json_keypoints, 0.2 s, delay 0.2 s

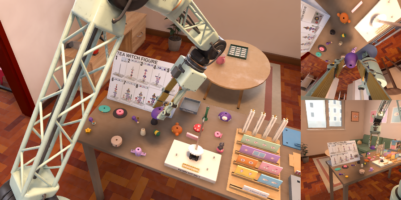R 571 -198 262, -31 40 -86, -79 -61 0, 57. Camera -125 -415 956, 70 27 -66, 38 -92 3
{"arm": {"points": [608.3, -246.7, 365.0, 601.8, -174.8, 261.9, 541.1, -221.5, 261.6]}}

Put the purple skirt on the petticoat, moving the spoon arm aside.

{"arm": {"points": [590.4, -338.6, 420.0, 603.3, -268.0, 317.4, 536.5, -291.9, 317.1]}}
